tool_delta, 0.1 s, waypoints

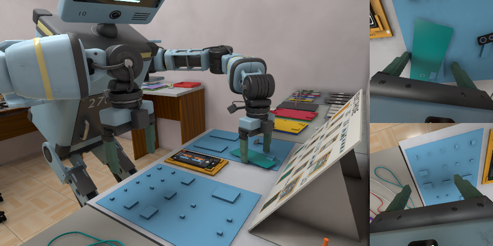R -127 233 492, 0 100 0, 58 0 82, 100. L 205 328 681, 0 100 0, 81 0 59, 97. Base. Camera 1098, -2 31 95, 100 5 0

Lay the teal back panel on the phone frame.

R500500500500500499500 L500500500500501500468 B500500500
